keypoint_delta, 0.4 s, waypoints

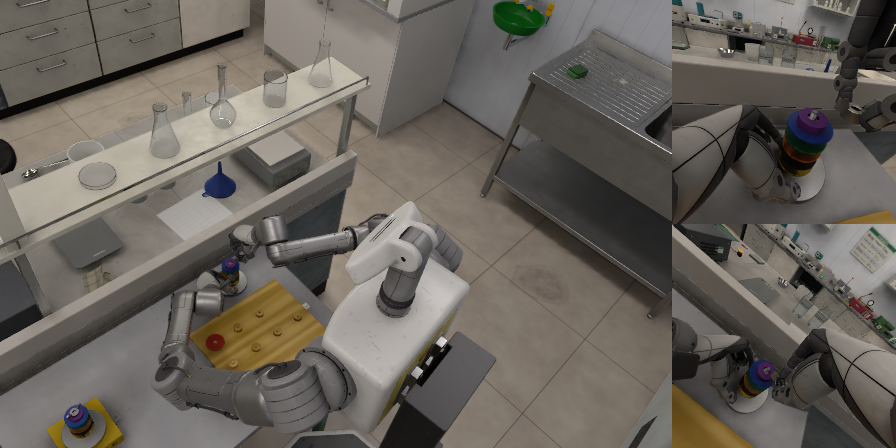R -116 1388 1083, 0 100 0, -77 0 63, 5, tips 16 36 134, 16 68 136, 7 47 72, -11 45 64. L -161 1505 1066, 47 73 49, 76 -6 -64, 38, tips 12 -10 134, 18 -79 135, 7 -48 71, -11 -44 63. Camera 1523, 10 74 67, 99 -13 0

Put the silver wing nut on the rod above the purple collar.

R497501501496499503504499496t500507498i501492498m500500500r500500500 L502513499493503502500501496t501494500i499496500m500501505r500500504
